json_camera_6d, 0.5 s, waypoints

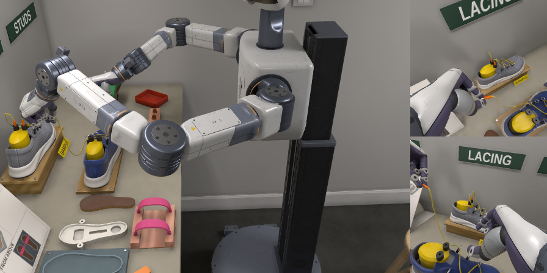R -377 -94 1378, -28 96 -1, -95 -27 -16, 27, tips 15 15 125, 15 69 126, 6 43 74, -10 41 66, -22 39 60. L -434 -47 1171, 10 59 80, 99 -2 -11, 0, tips 16 -37 125, 17 -51 125, 6 -44 68, -10 -41 60, -22 -40 54. Base. Camera 870, -1 -84 -54
{"right": {"position": [-0.377, -0.094, 1.378], "rotation": [0.155, 0.031, -0.987, -0.949, -0.274, -0.158], "gripper": 0.027, "thumb": [0.015, 0.015, 0.125], "index": [0.015, 0.069, 0.126], "middle": [0.006, 0.043, 0.074], "ring": [-0.010, 0.041, 0.066], "little": [-0.022, 0.039, 0.060]}, "left": {"position": [-0.434, -0.047, 1.171], "rotation": [0.048, -0.811, 0.584, 0.994, -0.021, -0.111], "gripper": 0.000, "thumb": [0.016, -0.037, 0.125], "index": [0.017, -0.051, 0.125], "middle": [0.006, -0.044, 0.068], "ring": [-0.010, -0.041, 0.060], "little": [-0.022, -0.040, 0.054]}, "base": [0.000, 0.000, 0.000]}

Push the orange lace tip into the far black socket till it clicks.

{"right": {"position": [-0.371, -0.091, 1.356], "rotation": [0.253, 0.116, -0.961, -0.924, -0.265, -0.275], "gripper": 0.010, "thumb": [0.015, 0.028, 0.124], "index": [0.016, 0.057, 0.123], "middle": [0.006, 0.043, 0.073], "ring": [-0.010, 0.041, 0.065], "little": [-0.022, 0.039, 0.060]}, "left": {"position": [-0.423, -0.051, 1.233], "rotation": [-0.031, -0.947, 0.319, 0.990, -0.073, -0.123], "gripper": 0.000, "thumb": [0.016, -0.043, 0.123], "index": [0.017, -0.050, 0.124], "middle": [0.006, -0.044, 0.068], "ring": [-0.010, -0.041, 0.060], "little": [-0.021, -0.040, 0.054]}, "base": [0.000, 0.000, 0.000]}
